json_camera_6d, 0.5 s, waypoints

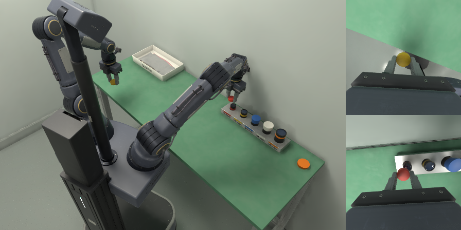R 302 -89 1542, 2 70 72, 66 53 -53, 35. L -317 -182 1610, 2 69 72, 86 36 -37, 38. Base. Camera 2002, -2 -70 -72
{"right": {"position": [0.302, -0.089, 1.542], "rotation": [0.748, -0.484, 0.455, 0.664, 0.528, -0.529], "gripper": 0.035}, "left": {"position": [-0.317, -0.182, 1.610], "rotation": [0.514, -0.624, 0.588, 0.857, 0.361, -0.367], "gripper": 0.038}, "base": [0.000, 0.000, 0.000]}

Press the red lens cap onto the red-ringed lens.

{"right": {"position": [0.314, -0.076, 1.543], "rotation": [0.748, -0.484, 0.455, 0.664, 0.527, -0.531], "gripper": 0.025}, "left": {"position": [-0.318, -0.182, 1.610], "rotation": [0.515, -0.624, 0.588, 0.857, 0.360, -0.368], "gripper": 0.028}, "base": [0.000, 0.000, 0.000]}
